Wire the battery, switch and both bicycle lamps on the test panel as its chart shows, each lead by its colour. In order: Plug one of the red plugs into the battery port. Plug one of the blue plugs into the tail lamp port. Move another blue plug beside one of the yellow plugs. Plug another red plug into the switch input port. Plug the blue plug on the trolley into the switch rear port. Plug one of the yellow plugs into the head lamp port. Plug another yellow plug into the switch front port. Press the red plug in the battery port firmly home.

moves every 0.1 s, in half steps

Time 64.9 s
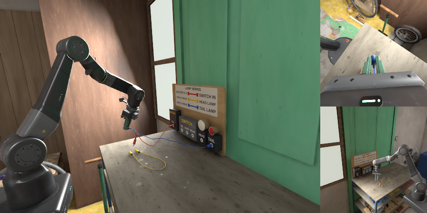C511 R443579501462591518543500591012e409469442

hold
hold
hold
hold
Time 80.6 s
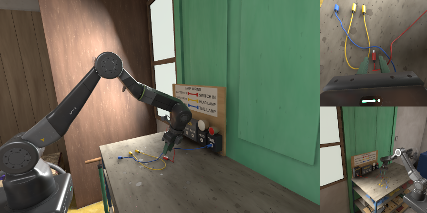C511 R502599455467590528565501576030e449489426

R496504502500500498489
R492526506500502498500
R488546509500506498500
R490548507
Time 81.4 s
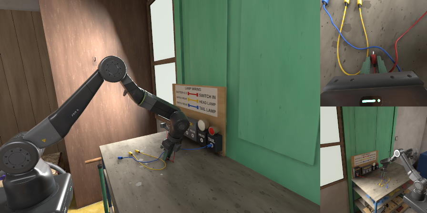C511 R501609456469591529567500574019e451492428

R498502500500500500480
hold
R498500502
hold
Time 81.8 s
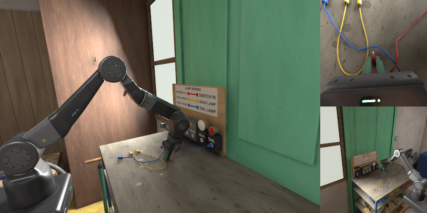C511 R501609456469591529567500574012e451493428

hold
hold
hold
hold
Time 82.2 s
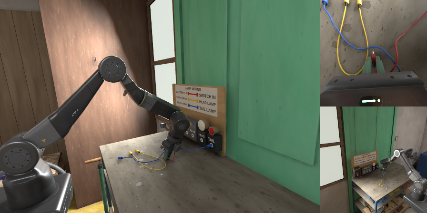C511 R501609456469591529567500574012e451493428

hold
R498474500498502500500
R494446502498506500500
R479436511500514500500
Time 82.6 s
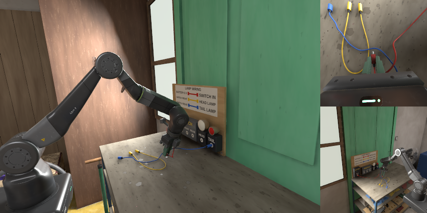C511 R501603456470591529569500573012e448489427

R459442520500522500500
R444446529500530500500
R432452536500534500500
R430456538500536500500
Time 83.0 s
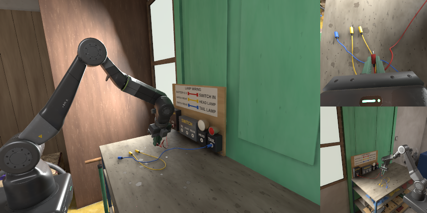C511 R487590463478591535585500553012e434476425

R432456538500538500500
R442464536500538502500
R454474535500536502500
R468484534500536500500
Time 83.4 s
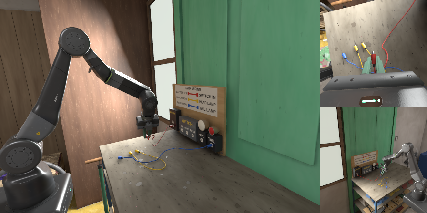C511 R477583470487591540595501530012e420466424

R480490533500536500500
R486494533500538500500
R488496533500538500500
R486496531500536500500
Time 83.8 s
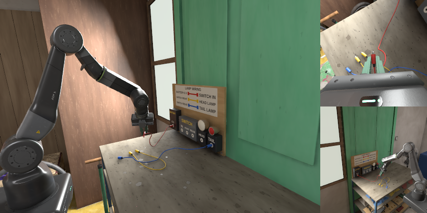C511 R473581478500591542600501498012e412463425

R488496531500536498500
R486496533500538498500
R486496533500538500500
R488496533500538500500
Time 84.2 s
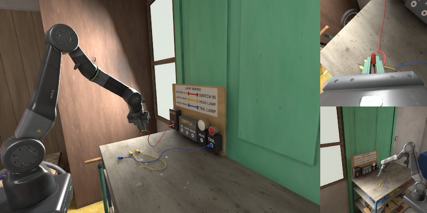C511 R471580485513591540595500469012e406462427

R488496533500538500500
R488498533500536500500
R492498533500536500500
R506502538500538500500
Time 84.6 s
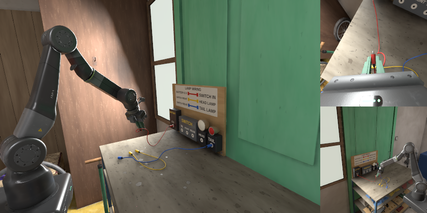C511 R469579492523591534583500444012e402462431

R524508541500536500500
R557518545500530500500
R583526545500526500500
R593530547500524500500
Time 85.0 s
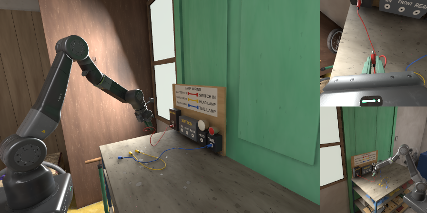C511 R484583501530591528568500426012e409469441

R593530547500522500500
R593530545500522500500
R593528545498522500500
R589526543498520500500
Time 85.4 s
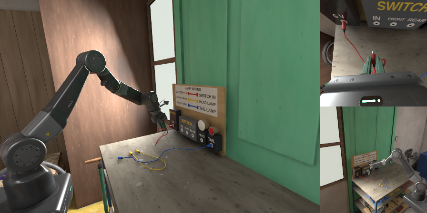C511 R505589511533592521554500416012e422483453

R581526541500518500500
R566524534502514500500
R552520525500512498500
R541518522500510498500
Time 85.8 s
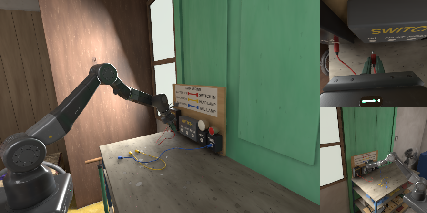C511 R519594518535592518545500411012e432496460

R535516520500508500500
R521510511
hold
R496498502502500498500
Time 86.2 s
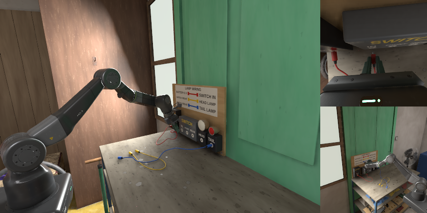C511 R523596520535592517542500409012e435502462

hold
hold
R504500506
R510500507498500498500
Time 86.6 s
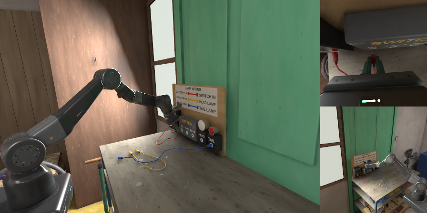C511 R524596520536592517542500409012e435502462

R512502507
R511500509
R510500507
R513500509
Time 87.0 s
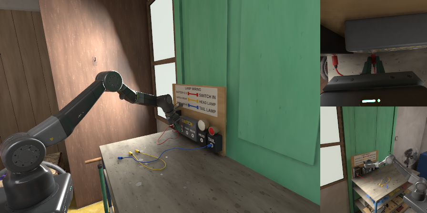C511 R526596521536592516542499409012e437505463

R515502509
R517502511
R515502511
R508500508
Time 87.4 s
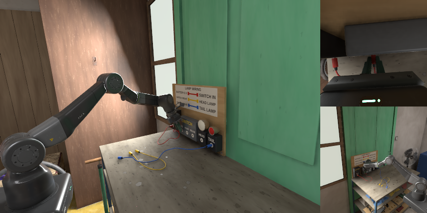C511 R528596522535592515542499409012e438508464

R502500504
R496500502
R496500500
R496500500
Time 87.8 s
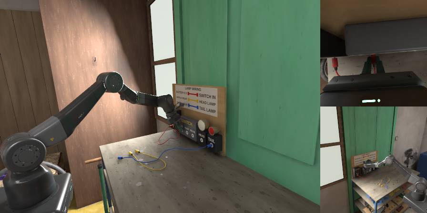C511 R528596522536592516542500409012e437507464

hold
hold
R496500500500500500518
hold
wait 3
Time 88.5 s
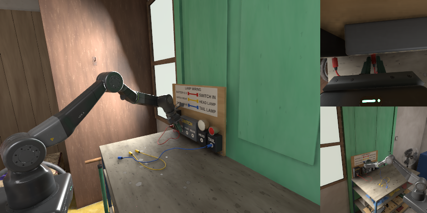C511 R528596522536592517542500409027e437506463

hold
R490488499
R475468491500498500500
R461456484502490500500
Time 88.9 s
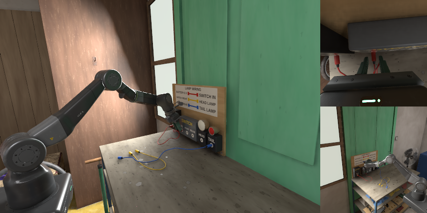C511 R525593521536592517543500410030e435502462

R453462477500476500500
R450476473500466500500
R450490469500462500500
R448502465500462500500
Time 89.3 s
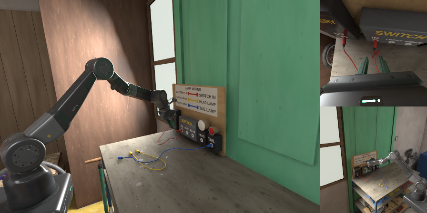C511 R516587516532591524560500420030e429489454

R446506465500462500500
R446508465500464500500
R448510465500464500500
R448510465500462500500
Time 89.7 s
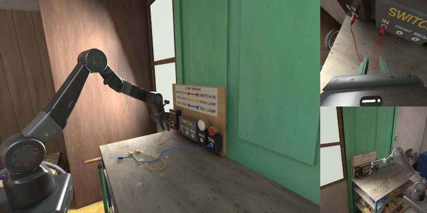C511 R503588506523591534582500443030e425481447

R448510465498462500500
R448508465498464500500
R446508467500464502500
R446510465500462502500
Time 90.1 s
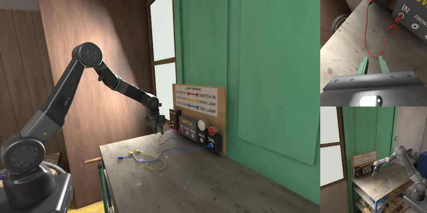C511 R492590499513591539595500469030e423476441

R448510465500462500500
R448510465500462500500
R446508465500462500500
R446510465500462500500
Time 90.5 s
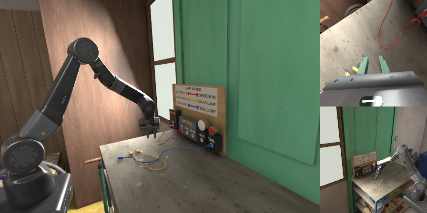C511 R482592491503591541600500494030e421472437

R448510465500462500500
R448510465498464500500
R448510465500464500500
R448508465500462502500
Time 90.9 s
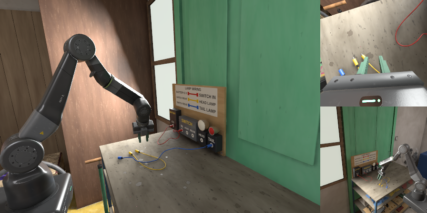C511 R469594482490591541597499526030e420470433

R448508465500462502500
R448510465500462500500
R448510465500464500500
R448510465500464500500
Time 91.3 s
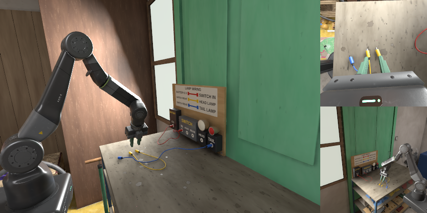C511 R458596474478591536585500553030e418468431

R448510465498462500500
R448510465498462500500
R448510467500464500500
R454508471500468502500
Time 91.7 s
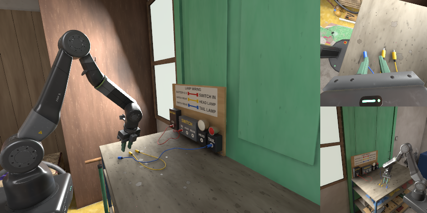C511 R446598466469591528567499575030e416467430

R463506476500474502500
R477506485500484500500
R490504495
hold
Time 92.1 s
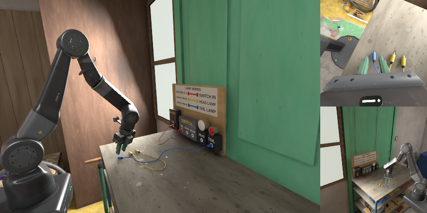C511 R441599462465590524556500583030e415466430

hold
hold
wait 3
R496512504494502492500
R492524506487506483500
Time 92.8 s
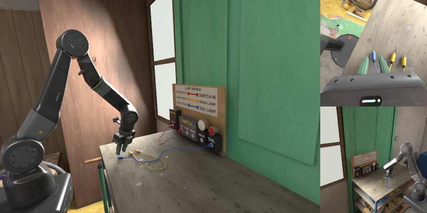C511 R441600463469593522557500582030e415467431

R490532509485508479500
R492534506485508481500
R496532504491506488500
R498528502
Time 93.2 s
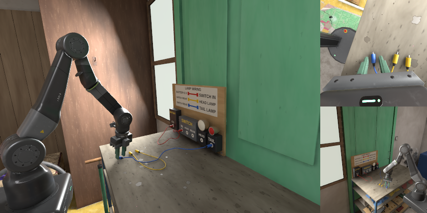C511 R440607464480597515562500579030e412468437

R498518500500500498500
hold
hold
R500500502500500500470
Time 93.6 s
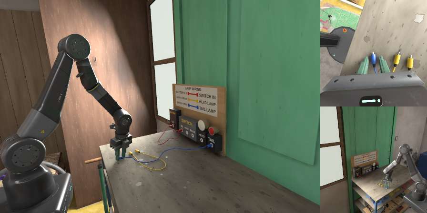C511 R440609463481597515561500579030e413469438

hold
R498502502
hold
hold
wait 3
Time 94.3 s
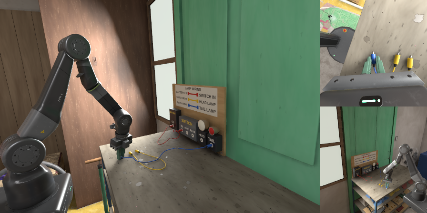C511 R440609464481597515561500579012e413469438

R500474502500502500500
R502448502500506500500
R512442505502516502500
R527448510504524506500
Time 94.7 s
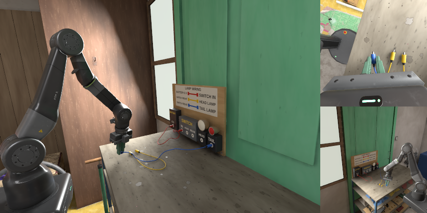C511 R441599464481597517566500575012e408464432

R539458512506530508500
R547466515506534508500
R549470515508534506500
R549472515508536506500
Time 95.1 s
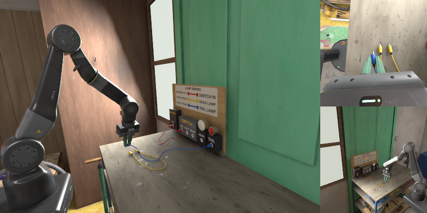C511 R451591467482595527583500556012e409463426

R547472515508536506500
R547472517510534503500
R549474515510536503500
R549478515508536502500
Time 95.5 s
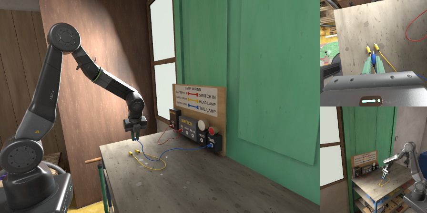C511 R462584470487592538595500531012e411462423

R547486515504536500500
R545494513502538500500
R545500511500538500500
R545500511500536500500
